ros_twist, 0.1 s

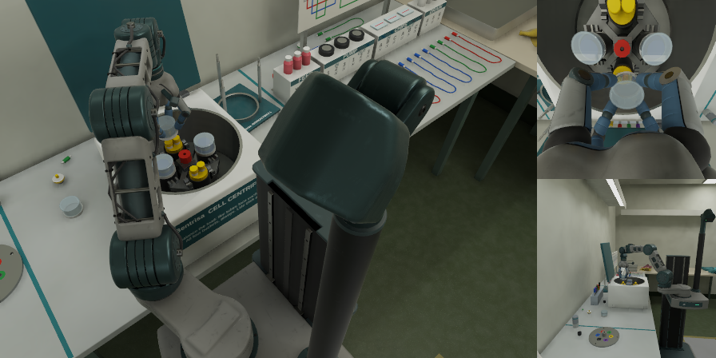R -141 -532 277, 0 0 -100, 71 -70 0, 50, tips 0 -34 157, 34 0 157, 0 35 157, -34 0 157. Base. Camera 160 301 1053, -39 -50 -77, -78 62 -1

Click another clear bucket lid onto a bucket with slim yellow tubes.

twist: {linear: {x: -0.015, y: -0.003, z: -0.090}, angular: {x: 0.00, y: 0.00, z: 0.00}}
gripper: {position: 0.035}
thumb: {thumb_x: 0.000, thumb_y: 0.000, thumb_z: 0.000}
index: {index_x: 0.000, index_y: 0.000, index_z: 0.000}
middle: {middle_x: 0.000, middle_y: 0.000, middle_z: 0.000}
ring: {ring_x: 0.000, ring_y: 0.000, ring_z: 0.000}
cmd_vel: {linear: {x: 0.000, y: 0.000}, angular: {z: 0.00}}
